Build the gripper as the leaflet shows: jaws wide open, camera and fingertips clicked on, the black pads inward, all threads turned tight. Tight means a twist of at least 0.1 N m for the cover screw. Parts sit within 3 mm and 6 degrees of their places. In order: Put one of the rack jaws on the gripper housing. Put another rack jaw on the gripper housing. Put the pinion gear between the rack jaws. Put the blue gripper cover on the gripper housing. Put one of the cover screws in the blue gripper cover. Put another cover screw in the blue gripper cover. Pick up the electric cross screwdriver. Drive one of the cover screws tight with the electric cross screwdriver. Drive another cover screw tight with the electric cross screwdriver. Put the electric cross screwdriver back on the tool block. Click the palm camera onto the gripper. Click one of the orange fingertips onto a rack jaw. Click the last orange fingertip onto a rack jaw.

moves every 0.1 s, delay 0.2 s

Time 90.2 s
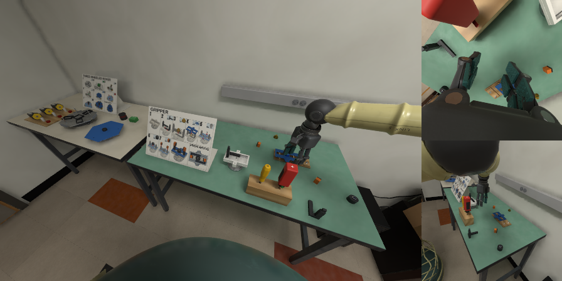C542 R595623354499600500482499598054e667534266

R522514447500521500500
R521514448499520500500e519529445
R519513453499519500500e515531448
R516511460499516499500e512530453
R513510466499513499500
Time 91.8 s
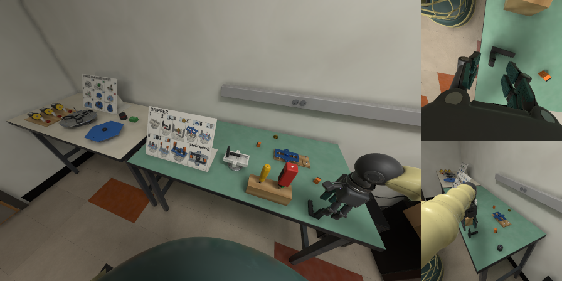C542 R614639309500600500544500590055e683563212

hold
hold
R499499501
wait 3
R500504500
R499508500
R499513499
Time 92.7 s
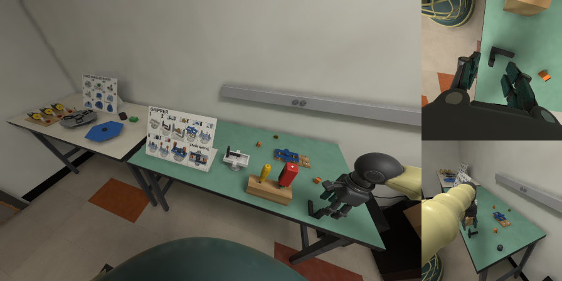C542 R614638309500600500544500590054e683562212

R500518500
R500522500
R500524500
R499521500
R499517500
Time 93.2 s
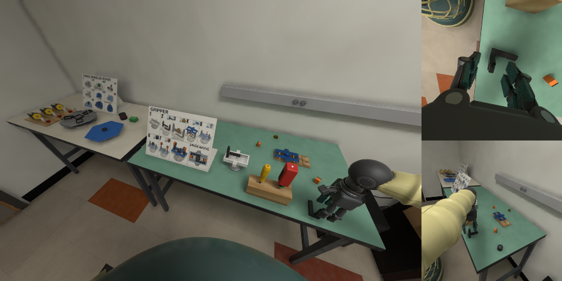C542 R614647309500600500544500590054e683563214

R499511500
R500506500
hold
hold
R499499500500500500460
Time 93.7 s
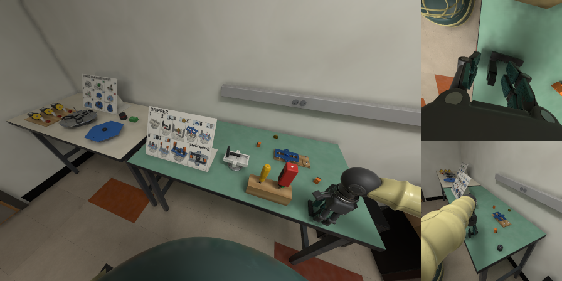C542 R614655309500600500544500590055e683564217

R499499500500500500460
R499500500500500500460
R500500500500500500462
hold
hold
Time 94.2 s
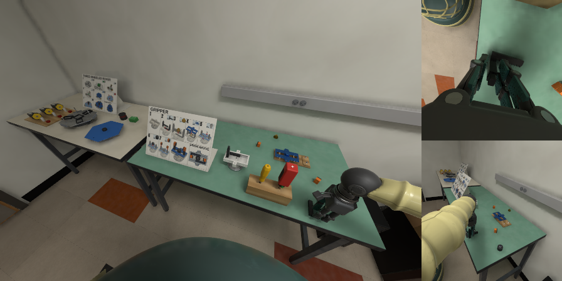C542 R614655309500600500544500590015e683564217

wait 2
R499498500
R499496500
R499493500
R499489501500499500500
R498484505500497500500
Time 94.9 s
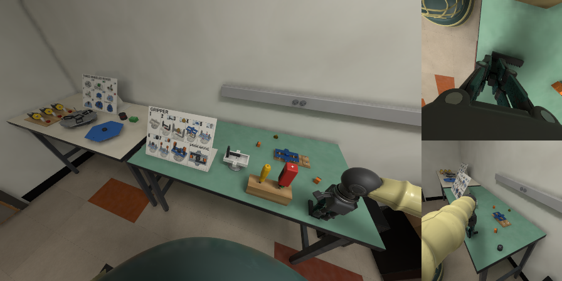C542 R614655309500600500544500590013e683564216

R496480512500493500500
R493475522500488500500
R490469531500483500500
R487464539500478500500e491468540
R485462545500475500500e488467545
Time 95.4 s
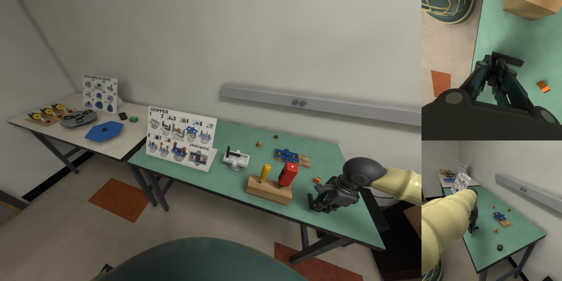C542 R613645314500600500534500594013e682558221

R482466547500473500500
R478471546500473500500
R472479545500473500500
R466486545501473500500
R460493545501474500500
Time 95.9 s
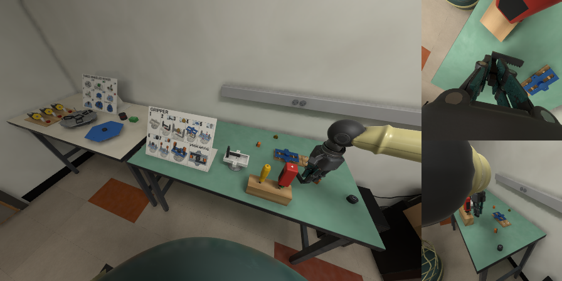C542 R604627338500600499487501599013e675540246

R456498543501474501500
R453502540501473501500
R451505535501473500500e471501552
R449507528501474500500
R449509523501476501500
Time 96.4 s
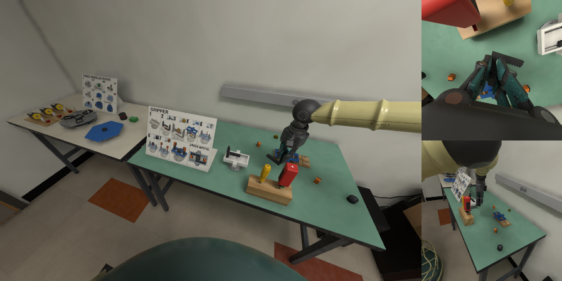C542 R583624361500600499440501580013e660531277

R453508518501479501500
R460509513501481500500
R469508509501485500500
R476509506500489501500
R483510505500493501500
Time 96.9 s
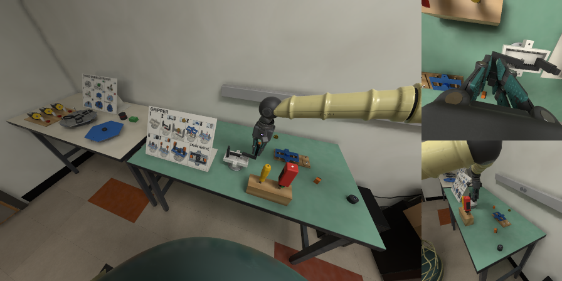C542 R559627373500600500414500550013e644532301

R489511503500495500500
R494511501
R498508500
R500504500
R500501500
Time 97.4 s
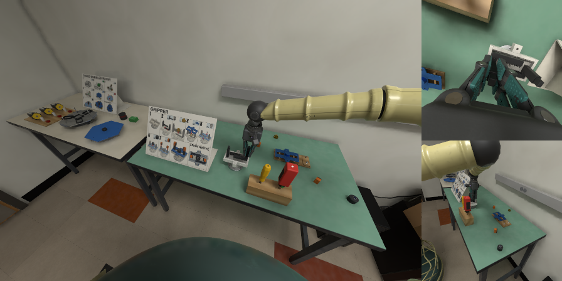C542 R548633376500600499406500535013e638535308

hold
hold
R499501500501499500500
R499503500
R499504500501499500500
R499504500
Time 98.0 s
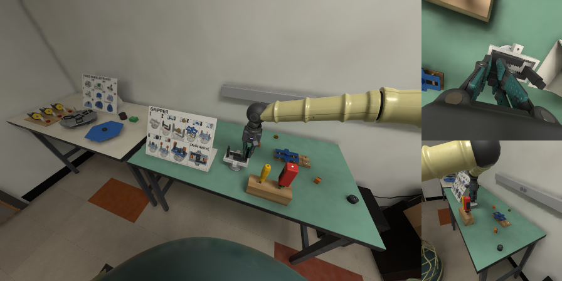C542 R548635376500600500406500535013e638536308

R500503500
R500502500
R500502500
R500502500
R500502500
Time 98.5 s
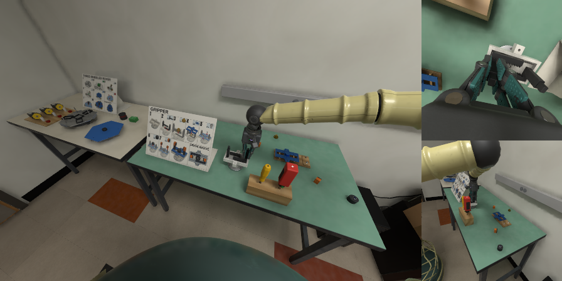C542 R548637376500600501406500534013e638537309

R500502500
R499503499
R499504499
R500505500
R500505500
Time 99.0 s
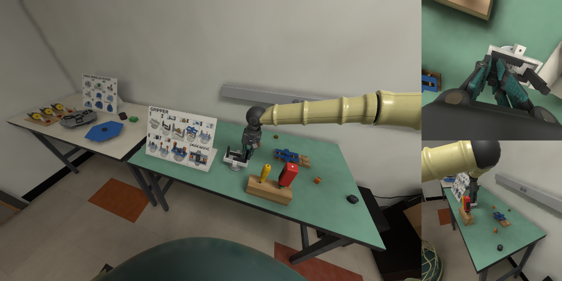C542 R548638376500600501406500534013e638537309

R500504500
hold
R500500500
R499500500
hold
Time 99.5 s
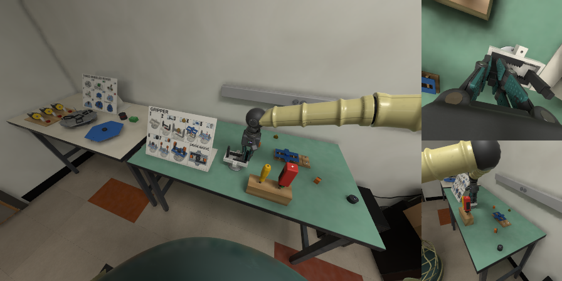C542 R548640376500600501406500534013e638538310

hold
hold
hold
R500500500500500500517
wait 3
R499499500
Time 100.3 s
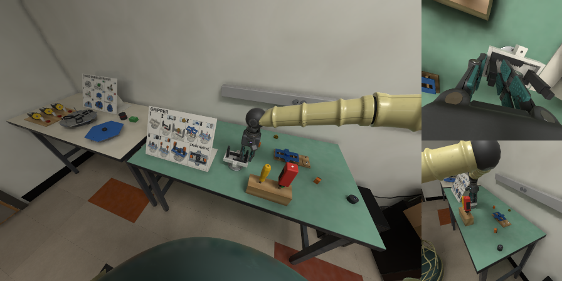C542 R548640376500600501406500534030e638538310

R499495500
R500490500
R500481501
R501474502500500500521
R507470506
R513469513501499500500
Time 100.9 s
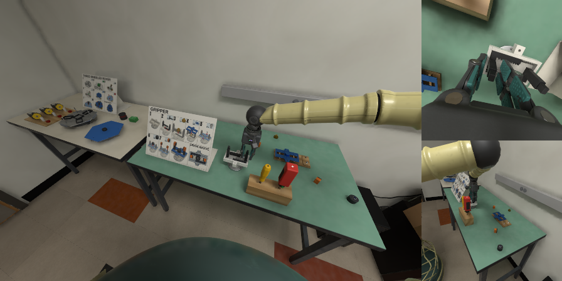C542 R548636376500600501406500534030e638536309

R523473522501498499500
R532480531502498499500
R538490537502498499500
R541499539503498499500
R542509540503498499500
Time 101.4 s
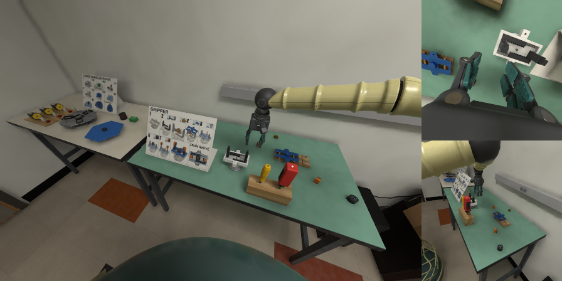C542 R558621386500600503405500532051e641532304

R542517540503498498500
R542522540504497498500
R541524540504497499500
R542524539504498499500
R541524539504498498500
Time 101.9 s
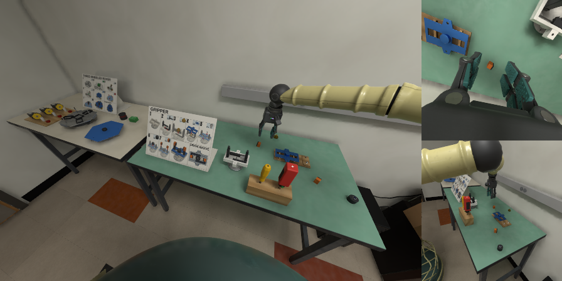C542 R581626407502600508404500527051e644540305

R540524539504497498500
R539523538503497498500
R536521535503498499500
R530519530504499499500
R524516523503499499500
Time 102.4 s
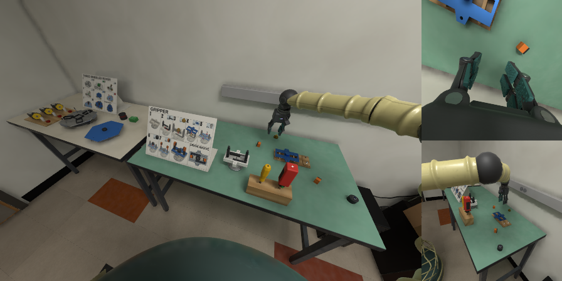C542 R601638427503599512403500523051e642553312

R518513518502499499500
R512513513502499499500
R508513510502499499500
R505511505
R502507502
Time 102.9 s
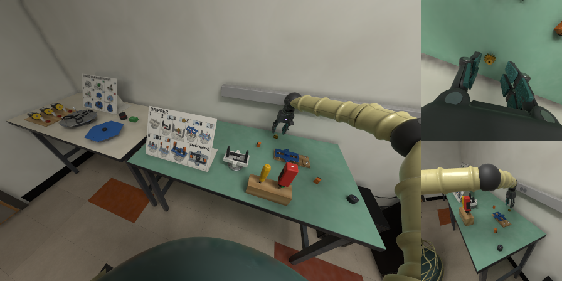C542 R616647441503599516402499521051e638562317

R500504501
hold
hold
hold
hold
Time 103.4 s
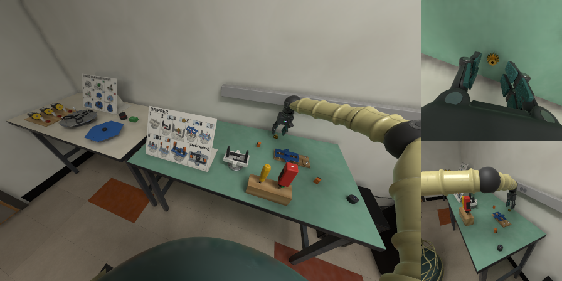C542 R618651442503599517402500520051e637564318

hold
R500500499
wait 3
R499502500
R499505500
R499508500
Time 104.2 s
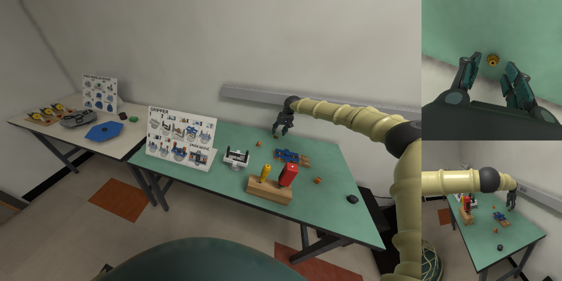C542 R618651442503599517402500520051e637564318

R499510501
R499511501500499500500
R499510500
R499507500
R499505500
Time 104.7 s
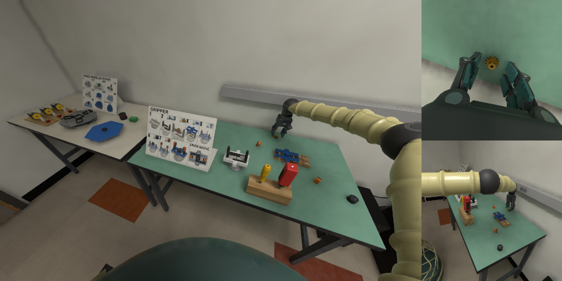C542 R618656443503599517402500520051e637567319

hold
hold
R500499500500500500460
R500499500500500500460
R499500500500500500460
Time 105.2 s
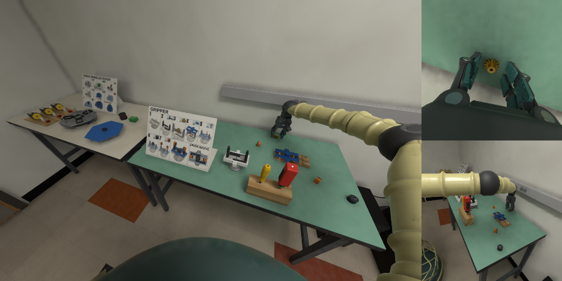C542 R617658443503599517402500519052e637568319

R499500499500500500467
hold
hold
hold
hold
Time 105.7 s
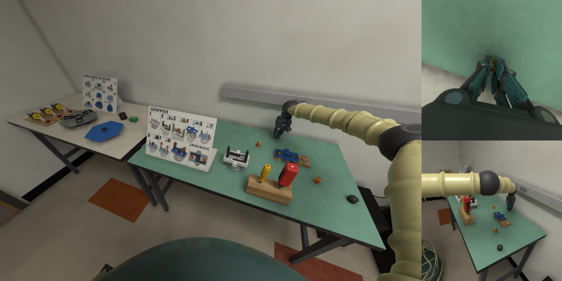C542 R617658442503599517402500519010e637568319

R500498500
R499496500
R499493500
R499490500
R495487497
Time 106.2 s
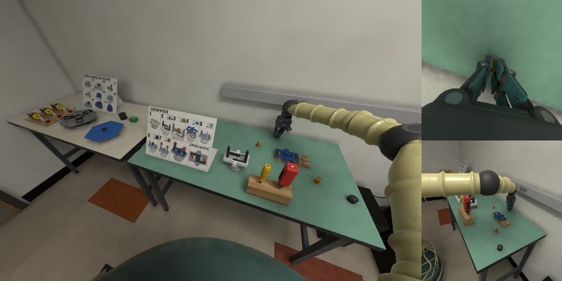C542 R617658442503599517402500519010e637568319

R488485493
R476484488500501500500
R465485483500502500500
R455485478500502500500
R449484474499502500500
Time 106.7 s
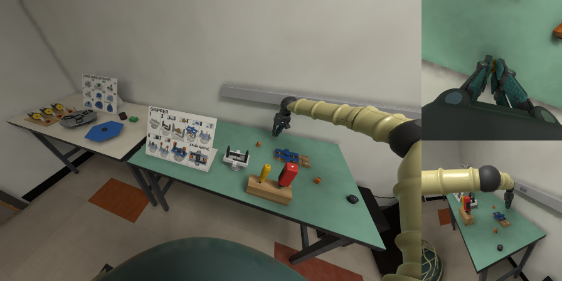C542 R612651440503598517402500520010e638563317

R445484473499502500500
R444484473499502501500
R444485473499502501500
R445485473499503500500
R445485473499503500500
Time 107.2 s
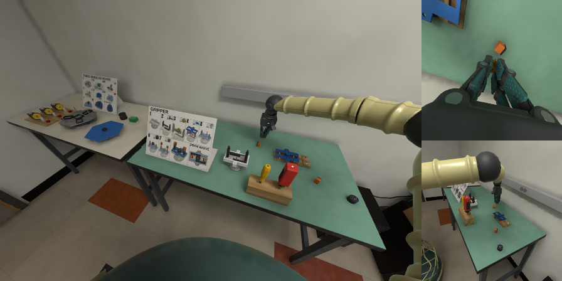C542 R582642425504598517403500525010e637551315

R445485472499502501500
R448486469499502501500
R453488465500502500500
R460492460500502500500
R467495456499502501500
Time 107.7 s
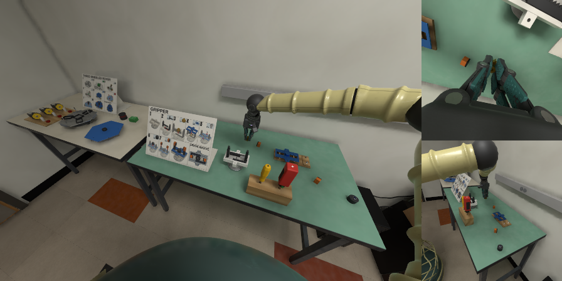C542 R553635409505598517404500529010e630540317

R475497458499502501500
R482499462499502501500
R487501469
R490503476499501500500
R493507484
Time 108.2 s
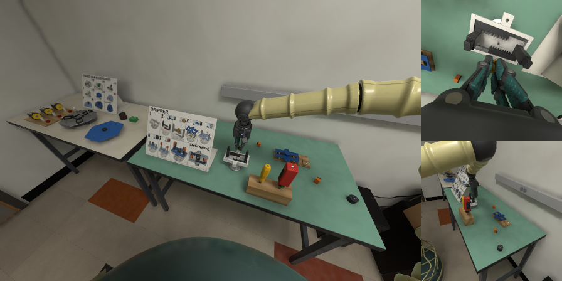C542 R539633387505598517405500533010e628532315

R495509489
R497510493
R499508497
R500504500
hold
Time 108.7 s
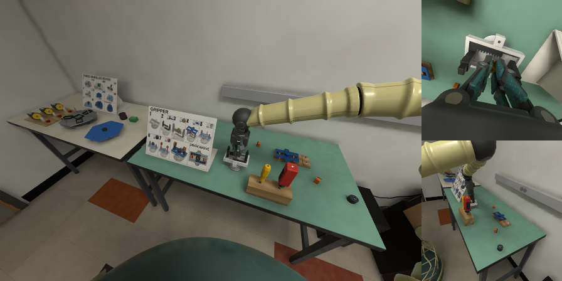C542 R536637380505599516406500533010e628532315

R499500500
hold
R500500500500501500500
R500499500500505500500
R500499500500509500500
R499502500500507500500
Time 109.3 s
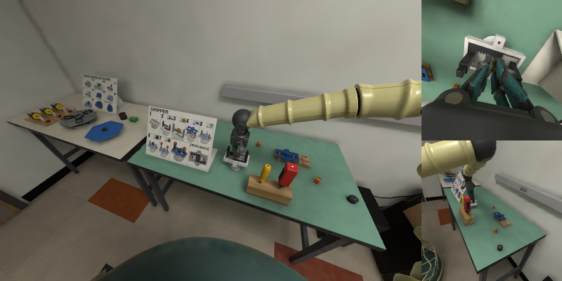C542 R536638380506599515406500535010e628532316

R499504500
R500504500
R500503500
R500502499
R499502499
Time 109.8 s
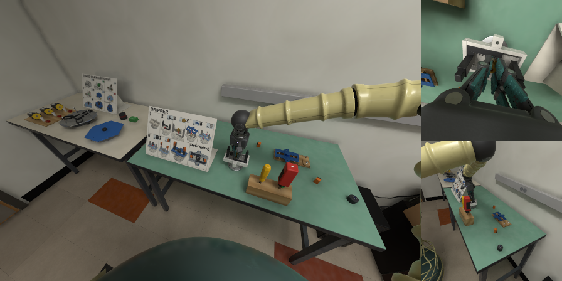C542 R536640380507599515409500542010e627532316

R499502500
R500502500
R500503500
R500505500
R500507500
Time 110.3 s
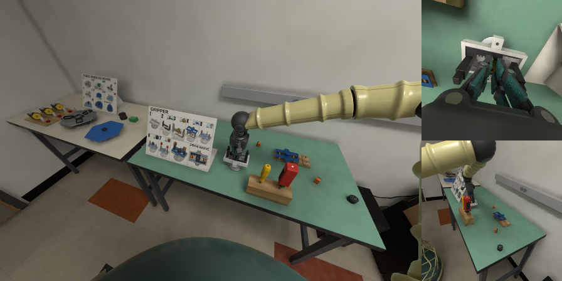C542 R536641380507599515409500542010e627533317

R500498500
hold
hold
hold
hold
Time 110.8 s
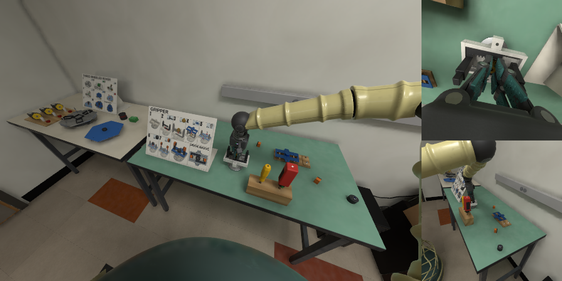C542 R536641380506599515409500542010e627533317

hold
R500500500
R500502500
R500505500
R500505500
R500504500
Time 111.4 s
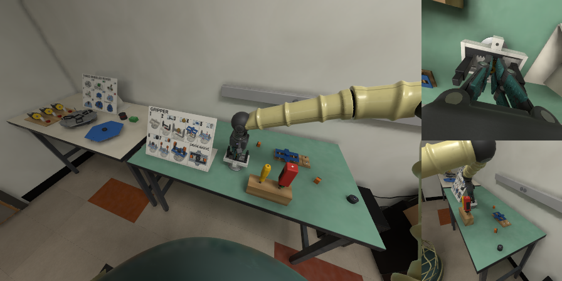C542 R536641380507599515409500542010e627533317

hold
hold
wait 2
R500501500501500500516
hold
R500500500500500500500
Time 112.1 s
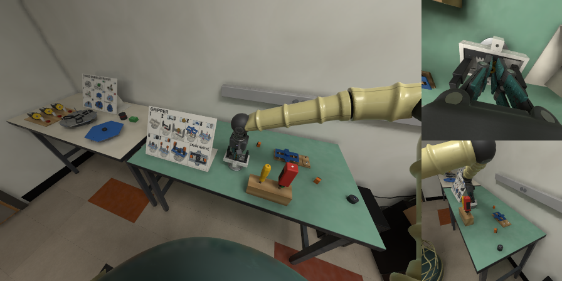C542 R536643380507599515409500542010e626534318

hold
R500499500
R500495500
R500488500
R499480500
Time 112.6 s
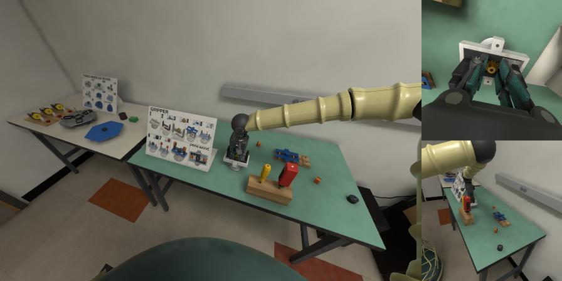C542 R536643380506599515409499542026e627534317

R500473500
R504468501
R511467502499500500540
R522470504498500500500
R533477507498499501500
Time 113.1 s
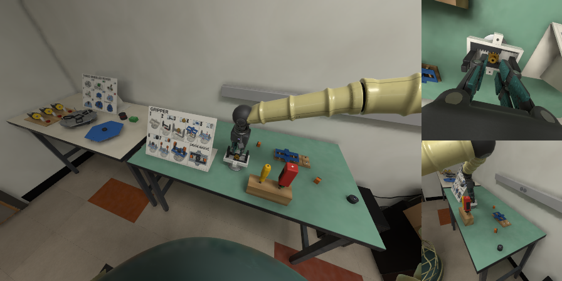C542 R537632380506599516409499542026e628528313

R543485509498499501500
R550495510497499501500
R553505511497499501500
R553513510497499501500
R553519510497499501500
